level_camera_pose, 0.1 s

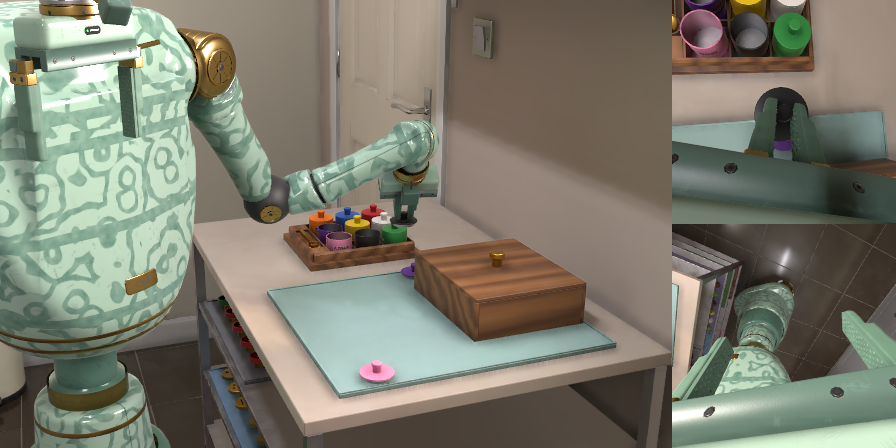R -254 191 854, 0 100 0, -57 0 -82, 110. L 133 534 1659, -3 83 56, 100 -1 7, 15. Base. Camera 670, 0 32 95, 100 1 0
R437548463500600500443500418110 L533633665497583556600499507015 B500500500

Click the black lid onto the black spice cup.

L525635676492583555599499516008
